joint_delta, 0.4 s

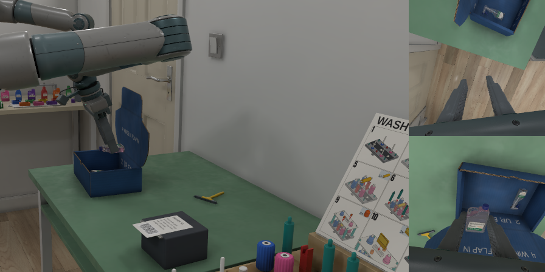R joints 102 30 -109 131 70 -83 -53, 526 -124 901, 35 -9 -93, 38 92 5, 43. L joints 111 32 -110 91 107 -81 -29, 656 193 992, 0 0 -100, -99 -13 0, 40. Torso joints 657. Base. Camera -405 -1275 1298, 74 63 -24, 65 -76 4

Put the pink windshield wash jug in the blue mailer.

R433399480381449528509496 L500500500501500500500500 B500500500
